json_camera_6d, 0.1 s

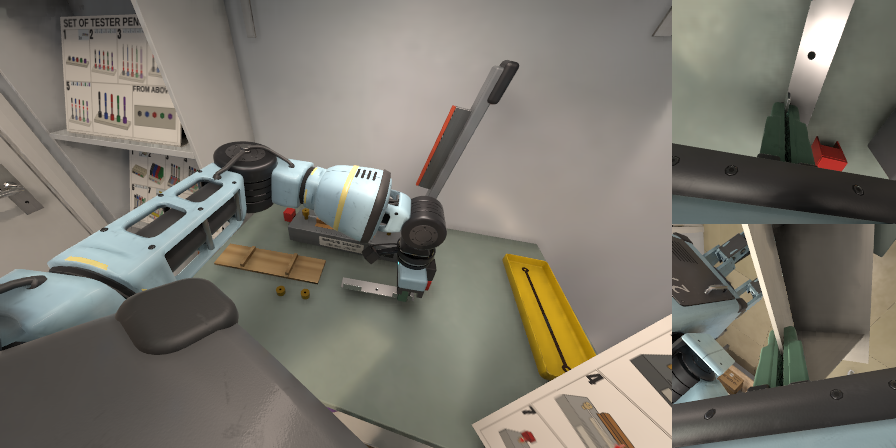R 398 204 72, -47 78 42, 82 21 53, 3. L 151 159 515, 2 78 63, 22 -61 76, 2. Base. Head 37 39. Camera 485, 0 -78 -63
{"right": {"position": [0.398, 0.204, 0.072], "rotation": [-0.328, -0.594, 0.735, 0.819, 0.209, 0.534], "gripper": 0.003}, "left": {"position": [0.151, 0.159, 0.515], "rotation": [-0.976, -0.125, 0.179, 0.218, -0.614, 0.759], "gripper": 0.002}, "base": [0.000, 0.000, 0.000], "head": [0.641, 0.681]}

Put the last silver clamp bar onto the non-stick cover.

{"right": {"position": [0.398, 0.203, 0.071], "rotation": [-0.328, -0.593, 0.735, 0.817, 0.213, 0.536], "gripper": 0.000}, "left": {"position": [0.136, 0.120, 0.519], "rotation": [-0.973, -0.134, 0.189, 0.231, -0.612, 0.756], "gripper": 0.000}, "base": [0.000, 0.000, 0.000], "head": [0.640, 0.680]}
